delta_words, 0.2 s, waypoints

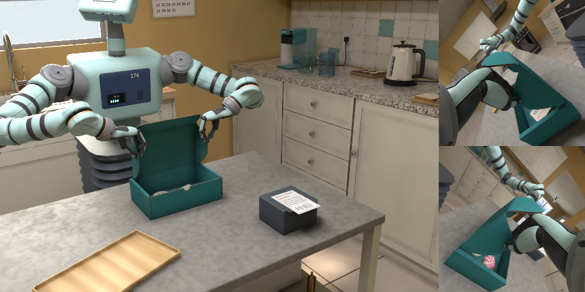R -252 425 1121, 23 95 22, 83 -31 46, 0, tips 11 33 104, 14 43 105, 3 44 105. L -58 424 1233, -30 95 -10, 81 31 50, 0, tips 12 -29 104, 15 -40 104, 4 -39 104. Base. Camera 605, -1 34 94, 100 3 0

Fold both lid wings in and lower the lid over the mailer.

R right 1 down 2 tipaway 0t501516493i502487494m501495497 L left 1 down 2 near 1 tipaway 0t499486495i502510495m500504498 B500500500
